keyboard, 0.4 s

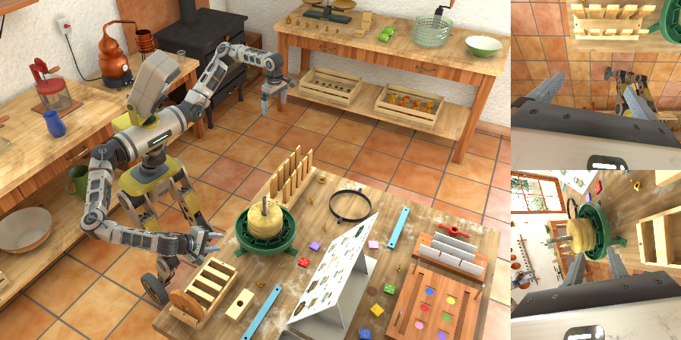R -169 1150 906, 68 55 48, -30 81 -51, 40. L 54 965 1496, 0 100 0, -68 0 -73, 110. Base. Camera 1358, -2 67 75, 100 3 0

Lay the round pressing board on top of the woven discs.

R> a75 f13 s84 k25 j15
